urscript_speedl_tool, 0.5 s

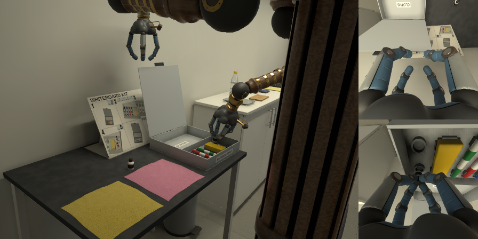R 229 485 1333, -26 91 32, -97 -23 -13, 12, tips 0 -16 178, 16 0 178, 0 16 178, -16 0 178. L -176 107 1373, 0 100 1, 10 1 -99, 50, tips 0 34 179, 35 0 179, 0 -35 179, -35 0 179. Base. Camera 560, 2 30 95, 100 -6 0

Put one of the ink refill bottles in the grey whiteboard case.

speedl(in_tool([0.002, 0.000, 0.016, -0.01, -0.01, 0.00]), a=5) # right
rq_move(255) # right
set_thumb([0.000, 0.000, 0.000]) # right
set_index([0.000, 0.000, 0.000]) # right
set_middle([0.000, 0.000, 0.000]) # right
set_ring([0.000, 0.000, 0.000]) # right
speedl(in_tool([0.000, 0.000, 0.000, 0.00, 0.00, 0.00]), a=5) # left
rq_move(191) # left
set_thumb([0.000, 0.000, 0.000]) # left
set_index([0.000, 0.000, 0.000]) # left
set_middle([0.000, 0.000, 0.000]) # left
set_ring([0.000, 0.000, 0.000]) # left
set_base([0.000, 0.000, 0.000])
